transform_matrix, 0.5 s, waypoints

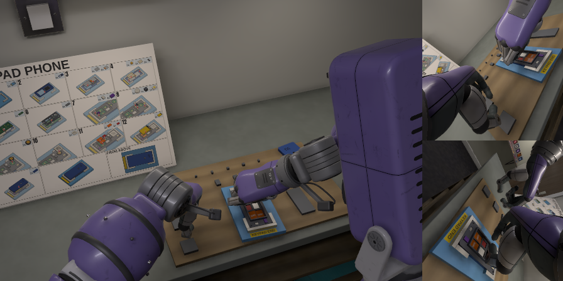R 482 43 41, 49 -9 -86, 21 98 1, 2, tips 18 34 106, 19 59 108, 6 44 73, -10 40 65. L 466 183 44, 0 0 -100, -83 55 0, 6, tips 17 -32 107, 18 -62 108, 6 -44 74, -10 -40 66. Base. Camera -103 397 761, 71 -32 -63, -41 -91 0
right matrix: -0.845 0.206 0.493 0.482 0.183 0.979 -0.095 0.043 -0.502 0.010 -0.865 0.041; gripper: 0.002; thumb: 0.018 0.034 0.106; index: 0.019 0.059 0.108; middle: 0.006 0.044 0.073; ring: -0.010 0.040 0.065
left matrix: -0.555 -0.832 -0.002 0.466 -0.832 0.555 -0.002 0.183 0.003 0.000 -1.000 0.044; gripper: 0.006; thumb: 0.017 -0.032 0.107; index: 0.018 -0.062 0.108; middle: 0.006 -0.044 0.074; ring: -0.010 -0.040 0.066
base: 0.000 0.000 0.000

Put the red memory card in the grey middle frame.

right matrix: -0.978 0.207 0.005 0.456 0.207 0.978 -0.006 0.041 -0.006 -0.005 -1.000 0.063
left index: 0.017 -0.062 0.108
